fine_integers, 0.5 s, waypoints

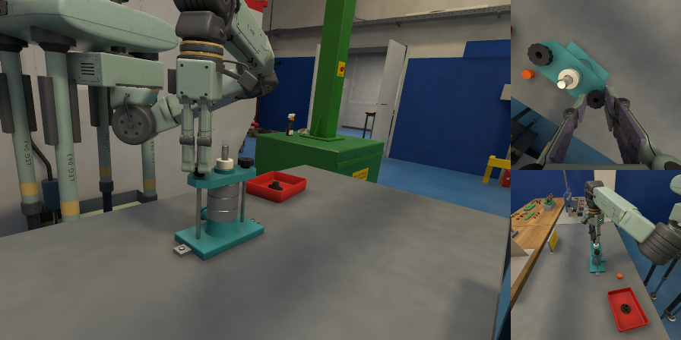R 612 -202 162, 0 0 -100, 43 -90 0, 29. Base. Camera 899 -559 273, -44 86 -27, 88 47 7
61200,-20250,16227,-30640,-6910,-38,2941,0,0,0

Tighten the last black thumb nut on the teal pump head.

61187,-20252,16233,-29649,10416,-27,0,-12,-3,0
